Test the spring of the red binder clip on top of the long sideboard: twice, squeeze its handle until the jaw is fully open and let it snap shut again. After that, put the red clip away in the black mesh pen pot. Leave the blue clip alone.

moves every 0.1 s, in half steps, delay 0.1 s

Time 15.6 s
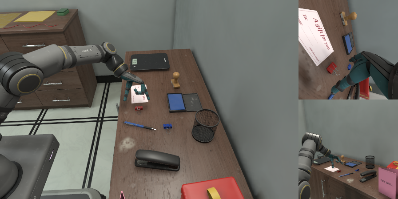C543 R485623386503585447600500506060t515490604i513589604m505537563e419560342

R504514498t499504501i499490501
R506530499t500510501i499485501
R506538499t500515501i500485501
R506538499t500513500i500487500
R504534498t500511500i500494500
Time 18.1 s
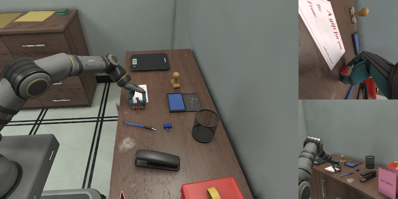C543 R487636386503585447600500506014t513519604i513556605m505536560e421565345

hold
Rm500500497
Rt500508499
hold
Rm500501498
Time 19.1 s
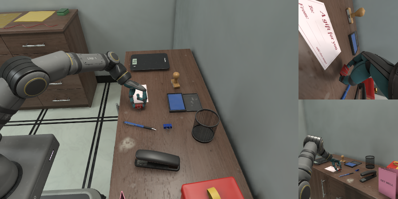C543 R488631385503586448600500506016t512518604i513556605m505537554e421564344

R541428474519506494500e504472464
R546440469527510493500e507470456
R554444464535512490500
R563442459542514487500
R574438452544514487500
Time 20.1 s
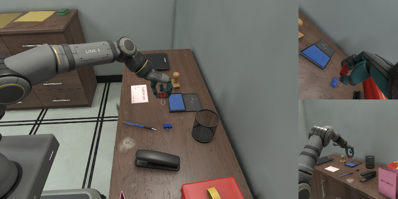C543 R514607372512599494598487485016t512518604i513556605m505537554e422553326

R589468446540512486500t502508499
R595476442538512488500t502509498i501492498m500500499
R599484439536512488500t502511498i501490498
R599492439536512488500t501513497i501489497
R597500440536512488500t501514497i502487496
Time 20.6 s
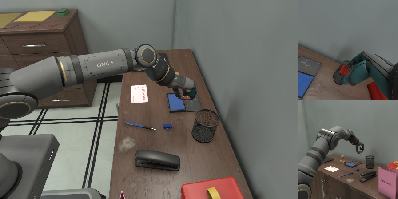C543 R533601362520596519595485473015t514519604i513556605m505537553e428557320

R587504445534512488500t501515496i502485495
R571506456527510489500t501516496i502485495
R550502469521506492500
R526502483t500513497i502487497
R511500491t500508498i501492498m500501499
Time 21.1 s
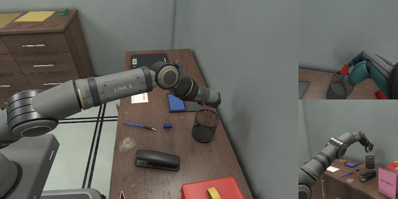C543 R548602354528589536592486463015t514519604i512555605m505537553e436569316

Rt500506499i501494499
Rm501500500
Rt500507499m500500501
R500500498
R500510498
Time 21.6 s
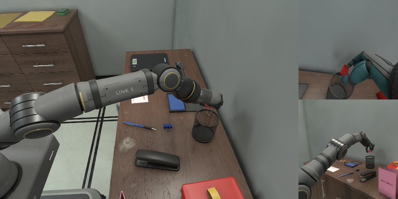C543 R549602353528588537592486463016t513518604i513556605m506538553e437570316

R500522496500502500500
R503534494
R503540494
R503540494
R500536496
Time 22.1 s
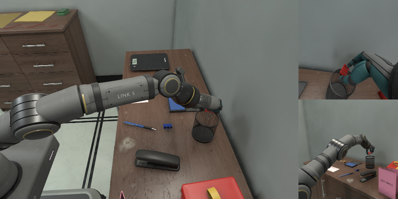C543 R550607352529588537592486462016t513518604i513556605m505538553e438571316

R500530498
R500528498
R500526500
R500524500
R500516500
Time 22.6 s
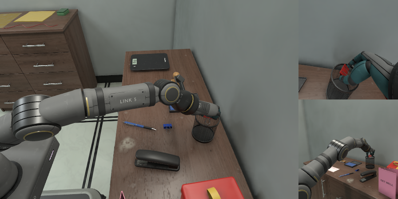C543 R550614352529588537592486462016t513518604i513556605m505538553e438571315

R500508498
hold
hold
hold
Rt500504499i501496499
Rt501500500i500499500
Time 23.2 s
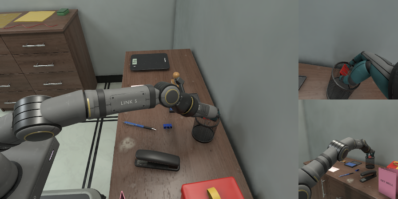C543 R550615352529588537592486462016t513518604i513556605m505538553e438572315

Rt500499500i500501500
Rt500498500i500502500
Rt500498500i500502500
Rt500497500i500503500
Rt500497500i500503500
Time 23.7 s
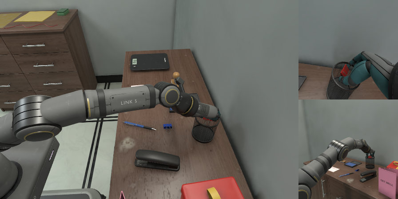C543 R550615352529588537592486462020t513516604i513559606m505538553e438572315

hold
Rt500499500i500503500m500499502
hold
R498490498
R498474498
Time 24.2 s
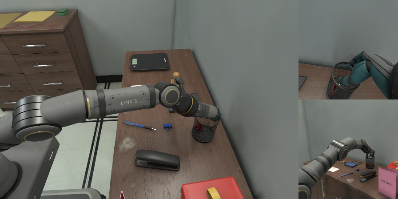C543 R550615352529588537592486462023t513514604i513562606m505537555e438572315

R498454500t500495500i500506500m500500503
R496436502t500489500i500511500m500500505
R485428504t500489500i500512500m500500505e489478495
R471424511m500500504e479458492
R454426517e467440490
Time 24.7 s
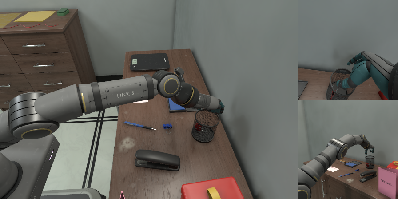C543 R549605353529588537592486462039t513504604i513574606m505537560e437570315

R441428524t500499500e456428493
R439438525m500500501e454432495
R445450522e458444495
R462464514
R479480508
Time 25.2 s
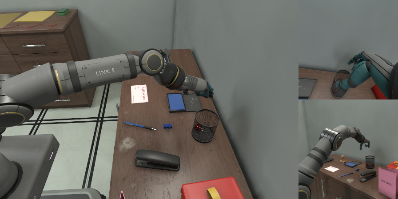C543 R538592357529588537591486462042t513502604i513576606m505537562e429557314

hold
hold
hold
hold
hold
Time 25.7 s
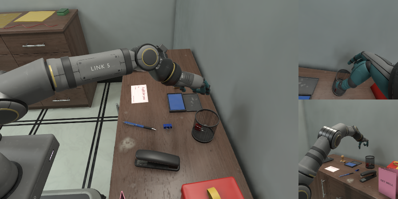C543 R536590358529588537592486462042t513502604i513576606m505537562e427555314

hold
hold
hold
hold
hold
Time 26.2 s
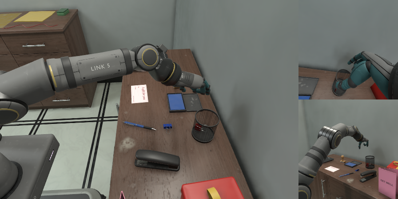C543 R536590358529588537592486462042t513502604i513576606m505537562e427555314

done
